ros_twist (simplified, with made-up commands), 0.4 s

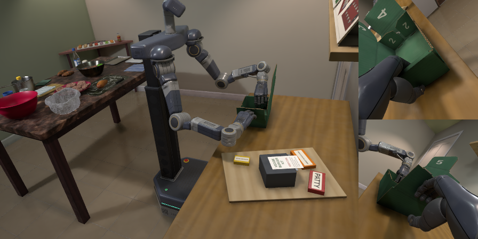R 521 -202 76, 12 74 -66, 11 65 75, 41, tips 15 19 125, 21 75 126, 4 74 125, -12 75 122, -27 77 109. L 524 113 21, 5 -3 -100, -3 100 -3, 5, tips 17 -42 123, 21 -62 125, 3 -63 125, -12 -62 121, -28 -63 109. Base. Camera 781 -1333 752, -44 76 -48, 89 44 -11

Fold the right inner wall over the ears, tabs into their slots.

right_twist: {linear: {x: -0.001, y: 0.147, z: 0.016}, angular: {x: -0.05, y: 0.00, z: 0.23}}
right_gripper: {position: 0.041}
right_thumb: {thumb_x: 0.000, thumb_y: 0.000, thumb_z: 0.000}
right_index: {index_x: 0.000, index_y: 0.000, index_z: 0.000}
right_middle: {middle_x: 0.000, middle_y: 0.000, middle_z: 0.000}
right_ring: {ring_x: 0.000, ring_y: 0.000, ring_z: 0.000}
right_little: {little_x: 0.000, little_y: 0.000, little_z: 0.000}
left_twist: {linear: {x: 0.000, y: 0.000, z: 0.000}, angular: {x: 0.00, y: 0.00, z: 0.00}}
left_gripper: {position: 0.000}
left_thumb: {thumb_x: 0.000, thumb_y: 0.000, thumb_z: 0.000}
left_index: {index_x: 0.000, index_y: 0.000, index_z: 0.000}
left_middle: {middle_x: 0.000, middle_y: 0.000, middle_z: 0.000}
left_ring: {ring_x: 0.000, ring_y: 0.000, ring_z: 0.000}
left_little: {little_x: 0.000, little_y: 0.000, little_z: 0.000}
cmd_vel: {linear: {x: 0.000, y: 0.000}, angular: {z: 0.000}}
